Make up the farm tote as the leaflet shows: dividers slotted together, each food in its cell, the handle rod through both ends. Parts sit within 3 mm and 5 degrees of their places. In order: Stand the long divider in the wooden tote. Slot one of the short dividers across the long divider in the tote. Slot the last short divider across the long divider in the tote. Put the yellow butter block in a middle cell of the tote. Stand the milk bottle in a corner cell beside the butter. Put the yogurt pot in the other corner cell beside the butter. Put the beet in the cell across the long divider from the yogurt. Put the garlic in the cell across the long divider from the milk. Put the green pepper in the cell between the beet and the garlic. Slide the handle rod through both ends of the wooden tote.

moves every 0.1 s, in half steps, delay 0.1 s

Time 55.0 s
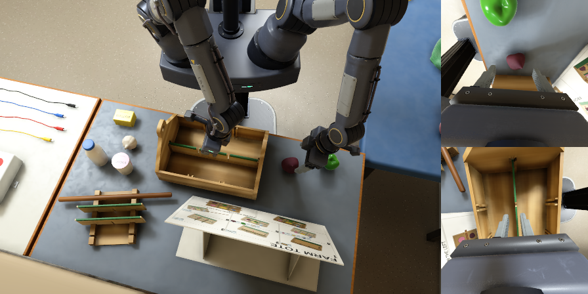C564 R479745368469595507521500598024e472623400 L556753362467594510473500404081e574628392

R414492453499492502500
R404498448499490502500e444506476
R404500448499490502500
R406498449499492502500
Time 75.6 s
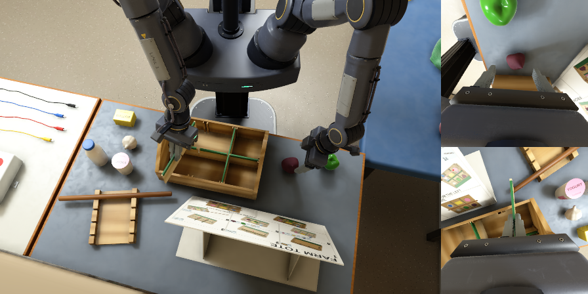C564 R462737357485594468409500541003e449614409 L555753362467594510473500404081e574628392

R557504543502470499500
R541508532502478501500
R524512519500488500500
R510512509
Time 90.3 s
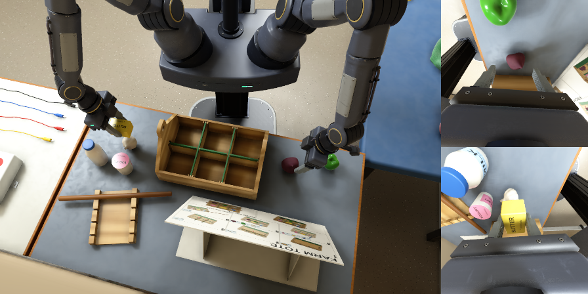C564 R415742383534594494518500598043e415618418 L555753362467594510473500404081e574628392

R547460430
R566476435
R579490441
R589496442500502500500
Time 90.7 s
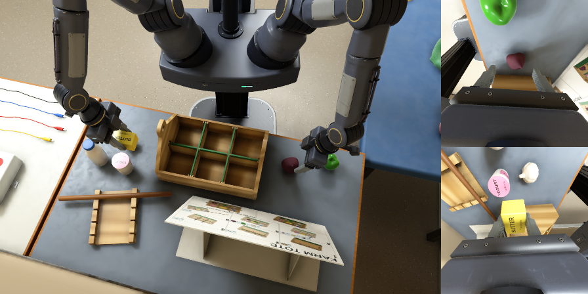C564 R425733367534594493519500598043e422616416 L555753362467594510473500404081e574628392

R590498444
R592502453
R591506465
R594512485498502499500
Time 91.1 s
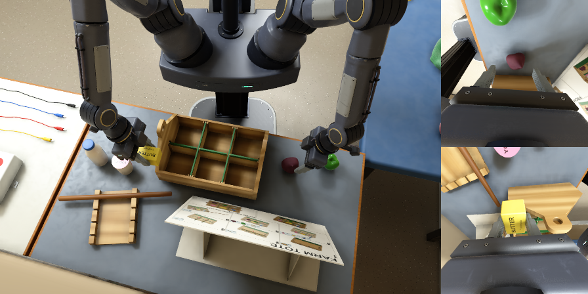C564 R445734355533594494520500598043e431617408 L555753362467594510473500404081e574628392

R597520502
R600524514
R597524517
R593524516
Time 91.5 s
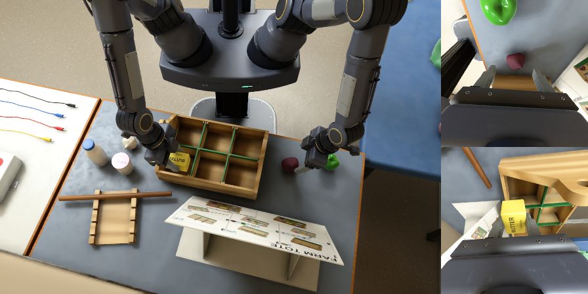C564 R466738354533594493521500598043e441618403 L555753362467594510473500404081e574628392

R583524515
R563524513
R537520508500502500500
R515516504
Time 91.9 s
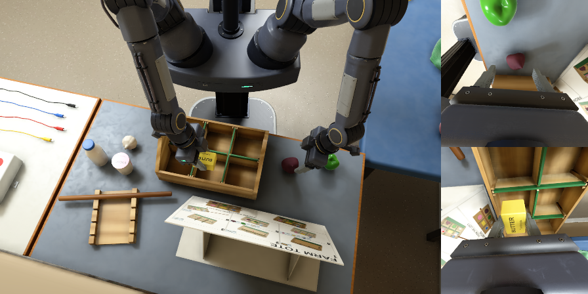C564 R484744357533594493521500598043e451621399 L556753362467594510473500404081e574628392

R502508501
R498504501
hold
R499498502
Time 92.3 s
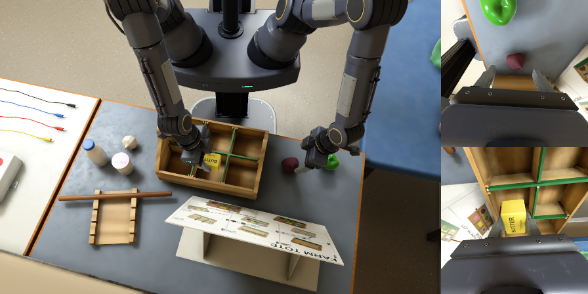C564 R486747357533594493522500598043e452623397 L555753362467594510473500404081e574628392

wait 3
R497498503
hold
R498498501
hold
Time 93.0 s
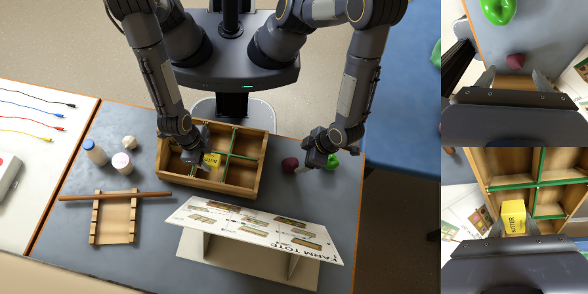C564 R486746357533594493522500598043e452623397 L556753362467594510473500404081e574628392

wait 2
R499510502
R499524504
R499538504
R498550501
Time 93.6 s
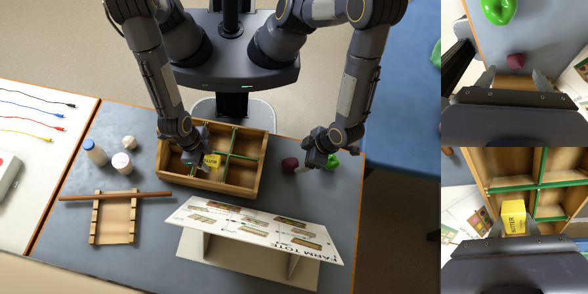C564 R486749357533594493522500598043e452624395 L556753362467594510473500404081e574628392

R499556502
R499556502
R499544502
R499530502
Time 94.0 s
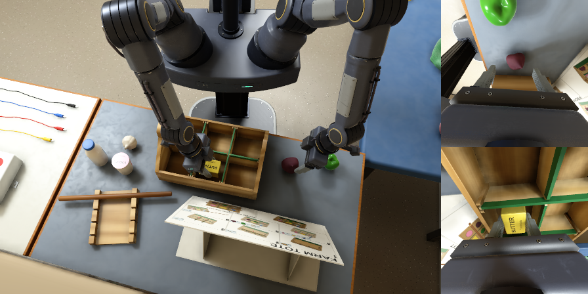C564 R486761357533594493522500598043e450633387 L556753362467594510473500404081e574628392

R498516501
R499510502498500499512
hold
hold
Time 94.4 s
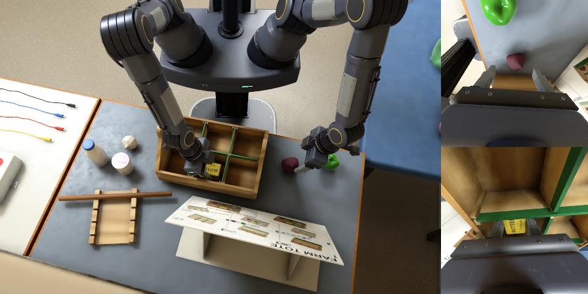C564 R486766357533594492522500598043e448637384 L556753362467594509473500404081e574628392

hold
hold
hold
R499482504
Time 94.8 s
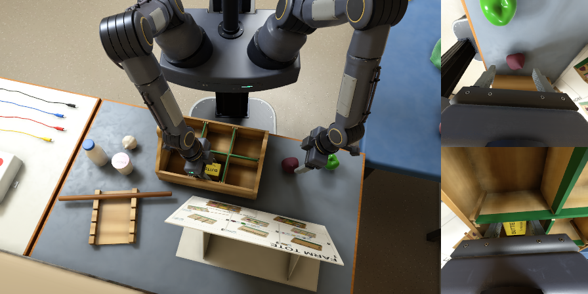C564 R486766357533594492522501598055e448638383 L556753362467594510473500404081e574628392

R498462501
R494436500500498500500
R488418499499496502500
R466416497498490508500
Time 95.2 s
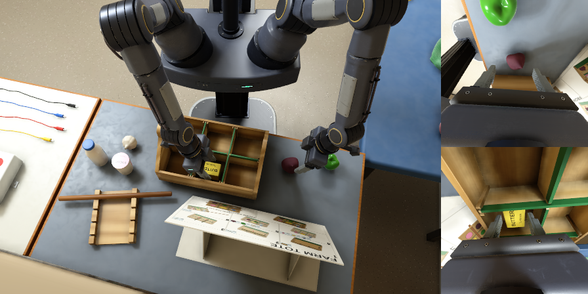C564 R485756357533594492521501598055e450628392 L556753362467594510473500404081e574628392

R442426492496482513500
R423434487495474517500
R413440484494470521500
R410446487494472521500
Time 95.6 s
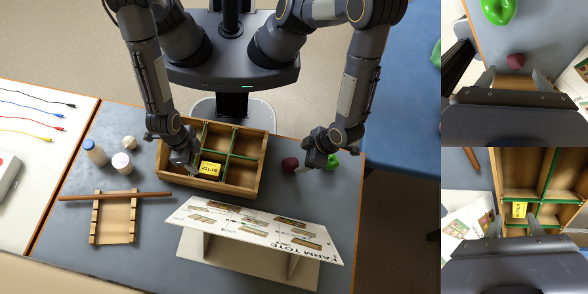C564 R474742355526596493508505600055e450619401 L556753362467594510473500404081e574628392

R408448489494470521506
R406464501494470521500
R405478513494470521500
R402488522494470521500
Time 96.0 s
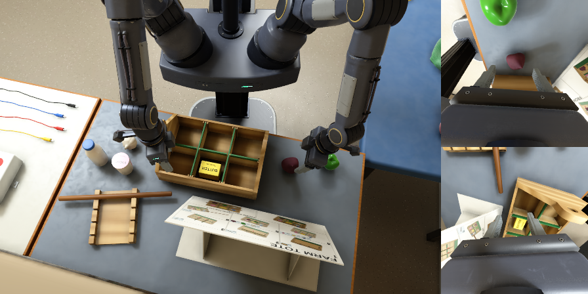C564 R454732353512599493485509598055e447614408 L555753362467594510473500404081e574628392

R400496530494470521500
R402500533492472521500
R402500533492472521500
R402498531494472521500
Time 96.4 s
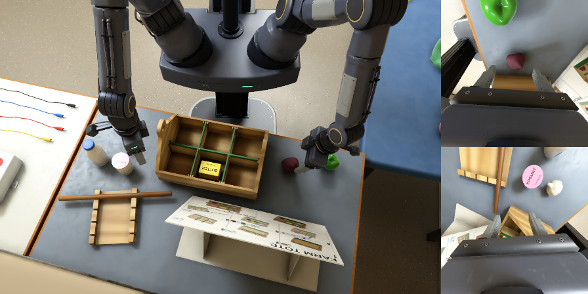C564 R433730358499599489462510592061e441611414 L555753362467594510473500404081e574628392

R402498531494472521500
R402498533494470523500
R403498535494470521500
R411500535495474519500
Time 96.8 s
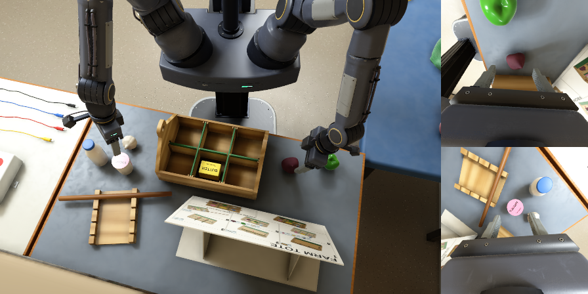C564 R411730365486598483441506581061e434610420 L555753362467594510473500404081e574628392

R421502536495478517500
R446506529496482513500
R468510518498490508500
R487512511499496504500
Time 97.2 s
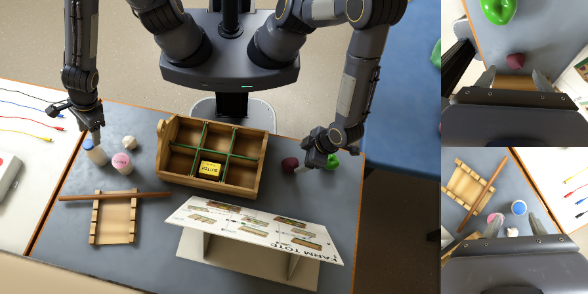C564 R395731372478595476428501569061e428610424 L555753362467594510473500404081e574628392

R496508505
hold
hold
hold
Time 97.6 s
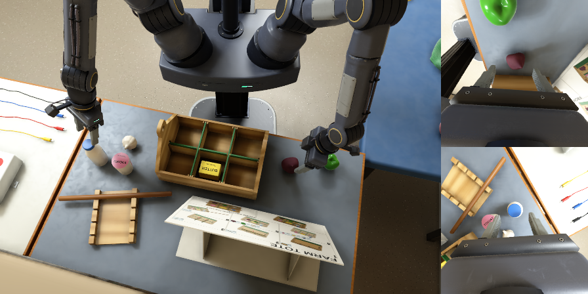C564 R393733373477594475426500568061e427611423 L555753362467594510473500404081e574628392

hold
hold
R502500501
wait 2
R501498502
hold
R499500502
R498508499
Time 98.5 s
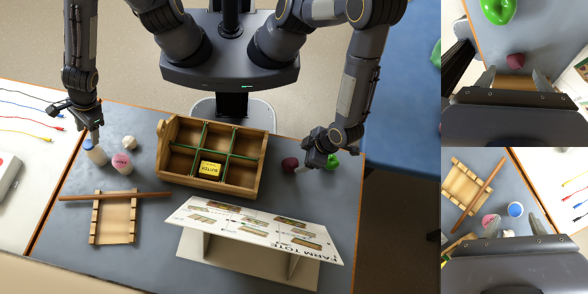C564 R393733373477594475426500568061e427611423 L555753362467594510473500404081e574628392

R495518496
R491532493
R488540490498500501495
R490538491
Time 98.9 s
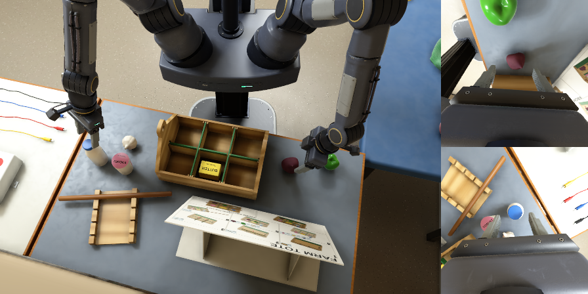C564 R392737372477594475426500568061e426613418 L555753362467594510473500404081e574628392

R491530493500500500500
R495518496
R498510499
R499504502500500500495
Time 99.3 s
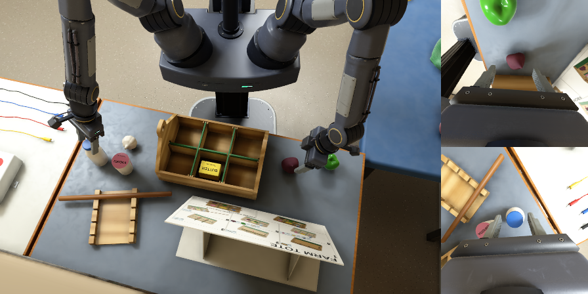C564 R390744370477594475426500568056e423618411 L555753362467594510473500404081e574628392

hold
R501498502500500500497
R501498502500500500495
R499498502500500500495
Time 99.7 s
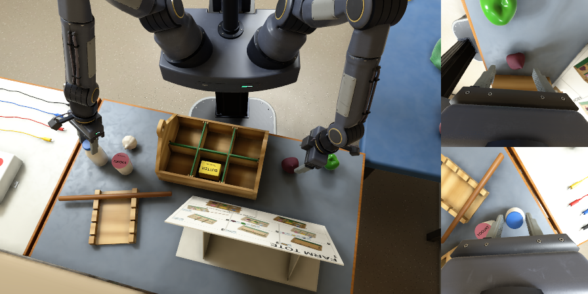C564 R390745370477594475426500568048e423618411 L555753362467594510473500404081e574628392

R499498502500500500495
R499498502498500499495
R501498502498500499495
R501500502500500500495
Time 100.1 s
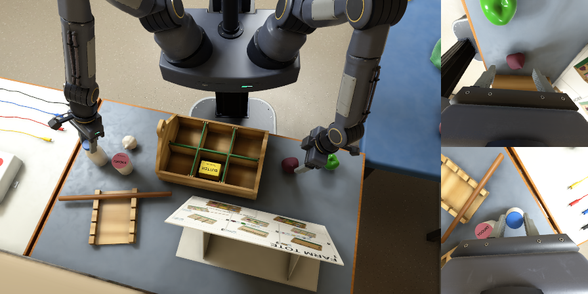C564 R390745370477594475426500568038e423618411 L555753362467594510473500404081e574628392

R502500501500500500495
hold
R499500502500500500495
hold
